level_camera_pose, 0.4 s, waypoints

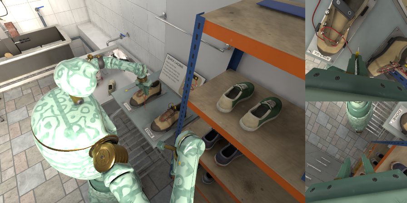R 75 686 246, -17 99 2, 14 0 99, 34. L -60 836 831, 16 98 -8, 86 -18 -48, 7. Base. Camera 974, -1 74 67, 100 2 0
R519672311483599502514500599034 L485709458516598492586482452007 B500500500

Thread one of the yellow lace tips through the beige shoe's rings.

R519672312483598502514500599034 L480711470531595492595468501000
